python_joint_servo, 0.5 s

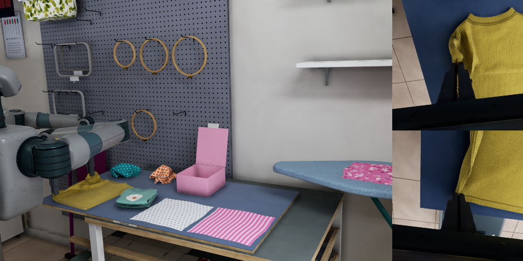R joints 91 -7 -95 104 -91 85 -68, 411 168 55, 1 0 -100, -3 -100 0, 2. L joints 96 32 -98 97 93 -84 64, 630 150 81, 1 0 -100, -2 -100 0, 5. Torso joints 526. Base. Camera -768 -1228 657, 86 47 -20, 47 -88 -4
right.servo_j([1.587, -0.114, -1.655, 1.815, -1.585, 1.486, -1.185])
right.gripper.move(0.002)
left.servo_j([1.671, 0.552, -1.714, 1.689, 1.631, -1.468, 1.111])
left.gripper.move(0.005)
torso.move(0.526)
base.move(0.000, 0.000, 0.000)

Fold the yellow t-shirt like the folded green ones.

right.servo_j([1.581, -0.065, -1.660, 1.870, -1.589, 1.479, -1.179])
right.gripper.move(0.000)
left.servo_j([1.664, 0.473, -1.728, 1.661, 1.638, -1.443, 1.159])
left.gripper.move(0.000)
torso.move(0.524)
